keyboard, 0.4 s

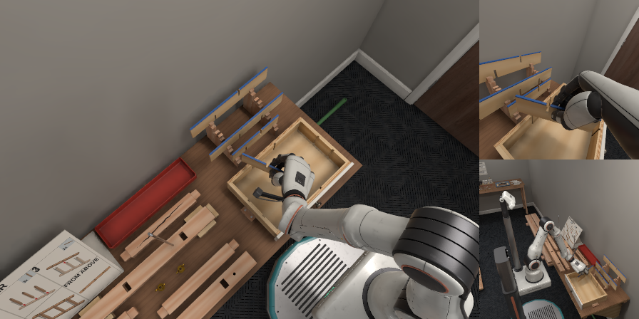R 129 1077 337, -30 90 32, 50 -14 86, 0, tips 22 55 176, 34 76 177, 10 77 177, -14 61 80, -31 60 72. Base. Camera 1257, 1 94 33, 100 -1 0

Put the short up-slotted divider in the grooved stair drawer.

> d12 f7 s24 e16
